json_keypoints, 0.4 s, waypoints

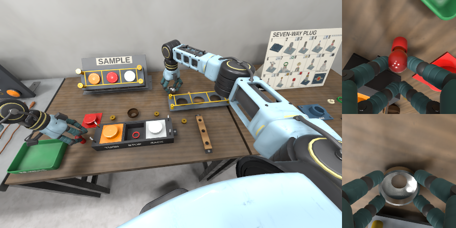R 626 -260 28, 0 0 -100, -2 -100 0, 36, tips 18 -26 130, 19 26 131, -19 27 130, -19 -26 130. L 502 210 54, 6 -34 -94, 95 31 -6, 16, tips 19 15 129, 19 -18 130, -19 -4 131, -19 5 131. Base. Camera 122 -30 528, 54 -24 -80, -41 -91 0
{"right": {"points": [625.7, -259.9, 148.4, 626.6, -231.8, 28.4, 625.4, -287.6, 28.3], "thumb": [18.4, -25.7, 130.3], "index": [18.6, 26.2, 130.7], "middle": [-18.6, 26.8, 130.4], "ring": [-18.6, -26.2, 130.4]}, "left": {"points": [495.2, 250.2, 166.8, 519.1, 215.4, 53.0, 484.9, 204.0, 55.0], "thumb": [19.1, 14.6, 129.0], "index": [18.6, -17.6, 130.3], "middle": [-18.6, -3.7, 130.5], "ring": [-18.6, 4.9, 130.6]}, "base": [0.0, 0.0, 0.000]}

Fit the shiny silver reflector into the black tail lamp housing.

{"right": {"points": [621.6, -254.1, 187.7, 620.0, -233.5, 67.7, 623.4, -274.4, 67.7], "thumb": [18.3, -18.6, 128.6], "index": [18.6, 14.4, 127.6], "middle": [-18.6, 15.3, 127.5], "ring": [-18.6, -15.0, 127.3]}, "left": {"points": [495.3, 250.2, 166.8, 512.3, 213.0, 53.4, 491.9, 206.3, 54.7], "thumb": [18.2, -18.6, 108.0], "index": [17.6, 32.3, 81.4], "middle": [-18.6, 42.3, 76.8], "ring": [-18.6, -41.5, 77.3]}, "base": [-0.1, 0.0, 0.000]}
